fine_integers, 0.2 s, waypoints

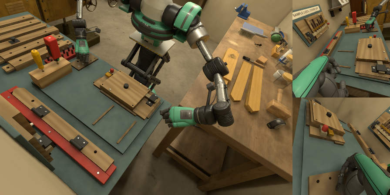R 394 -213 832, 6 9 -99, 63 77 11, 1, tips 17 34 106, 19 56 108, 7 43 70, -10 41 62, -21 40 56. L 504 403 989, -28 -23 -93, -57 82 -3, 12, tips 18 -28 107, 18 -66 108, 7 -44 74, -10 -40 66, -21 -39 59. Base. Camera 907 410 1515, -61 -20 -77, -54 82 21
39382,-21327,83167,10529,29223,1630,75,1745,3395,10613,1854,5607,10796,666,4332,6991,-954,4097,6168,-2111,3983,5590,50397,40261,98922,8317,-26656,1982,1165,1765,-2821,10655,1757,-6610,10763,656,-4362,7421,-1017,-4006,6573,-2125,-3939,5905,0,0,0

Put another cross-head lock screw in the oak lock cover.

39453,-21390,84794,10498,29229,1653,0,1746,3587,10505,1868,5374,10672,657,4324,7053,-965,4035,6164,-2088,3998,5569,50383,40273,98928,8491,-26670,2027,1205,1766,-2805,10724,1761,-6536,10843,656,-4369,7400,-1024,-4000,6560,-2165,-3941,5838,-1,36,7
